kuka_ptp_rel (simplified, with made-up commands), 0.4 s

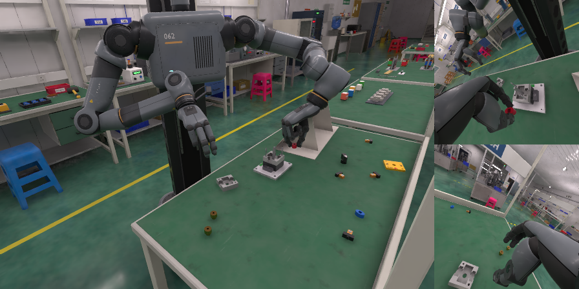R joints 4 36 -61 139 -26 -86 75, 399 -48 835, 24 14 -96, 97 -11 23, 61, tips 17 8 124, 27 85 125, 6 85 125, -13 40 67. L joints 18 73 -27 120 103 -74 -78, 435 238 802, 14 0 -99, 38 92 5, 2, tips 16 -32 123, 24 -57 125, 6 -45 63, -13 -42 57. Torso joints 583. Base. Camera 994 -232 1163, -84 30 -46, 36 93 -5

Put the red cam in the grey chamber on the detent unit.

R: GRIP(61.6)
L: PTP_REL {A1 5.81, A2 -4.38, A3 -4.93, A4 1.99, A5 2.65, A6 -10.34, A7 -0.86}
L: GRIP(0.0)
L: SET_thumb({thumb_x 1.4, thumb_y 0.3, thumb_z 0.0})
L: SET_index({index_x 0.0, index_y 1.3, index_z -0.8})
L: SET_ring({ring_x -0.2, ring_y -1.7, ring_z -0.7})
